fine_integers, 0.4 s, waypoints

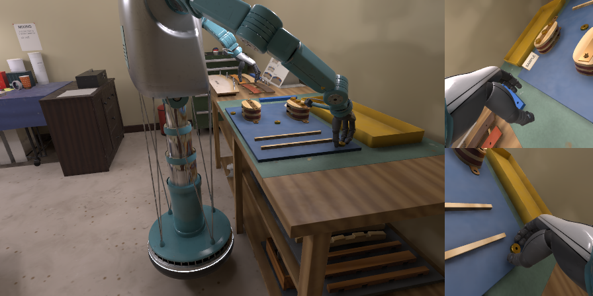R 454 -518 886, 0 0 -100, 95 31 0, 32, tips 15 23 124, 21 70 125, 4 70 125. L 429 134 1000, 0 0 -100, -85 53 0, 63, tips 15 -7 124, 22 -86 126, 4 -85 126. Base. Camera -218 -1164 1266, 32 85 -41, 93 -37 -5
45365,-51781,88644,18499,25388,27,3190,1502,2316,12406,2065,7005,12474,414,7007,12513,42879,13412,100029,-15282,27405,-27,6338,1461,-735,12439,2162,-8599,12582,422,-8546,12564,0,0,0

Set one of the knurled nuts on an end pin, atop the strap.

45344,-51750,88610,18497,25377,17,1944,1492,3129,12400,2065,6255,12474,414,6507,12513,42869,13424,100039,-15282,27402,-29,6355,1479,-651,12440,2155,-8556,12580,426,-8565,12567,0,8,0
